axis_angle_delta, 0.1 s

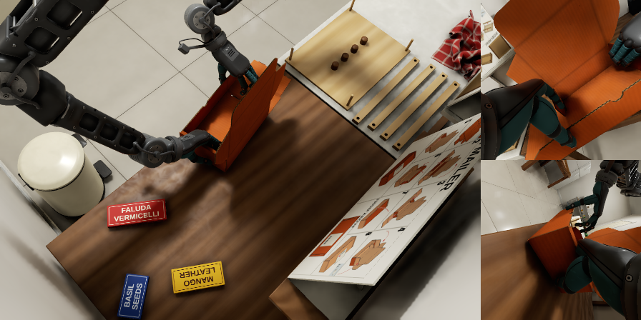R 137 -196 26, 45 33 -83, -46 88 10, 3, tips 13 38 123, 17 56 124, 3 57 125, -12 58 122. L -7 -24 65, 14 7 -99, -91 -39 -16, 76, tips 16 -2 126, 20 -73 125, 3 -113 121, -12 -82 121. Base. Camera 580 -443 1079, -34 27 -90, 53 84 5

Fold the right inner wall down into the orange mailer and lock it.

right position: 0.3 -0.3 0.4; rotation: 0.71 0.35 0.61 3.9; gripper: 0.0; thumb: 0.7 3.5 -2.0; index: 0.3 -1.8 -0.9; middle: 0.1 -1.2 -0.6; ring: 0.1 -0.6 -0.2
left position: -0.1 0.1 -1.2; rotation: -0.44 0.90 -0.04 3.5; gripper: 6.1; thumb: -0.1 -0.9 0.1; index: 0.0 0.0 0.0; middle: 0.1 2.5 0.5; ring: 0.0 0.0 0.0
